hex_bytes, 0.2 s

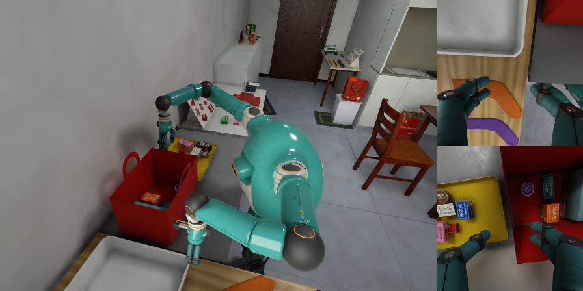R -249 704 1023, 3 100 -3, -33 -2 -95, 66, tips 0 -42 146, 12 41 147, -12 41 147. L -49 755 455, -1 100 0, 25 0 97, 68, tips 0 43 146, 12 -42 147, -12 -42 147. Base. Camera 986, 2 57 82, 100 -3 0

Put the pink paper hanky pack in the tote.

7855C48497F284C89B78D80080080080080080080080080080080080080080080075C800800800800800800800800800800800800
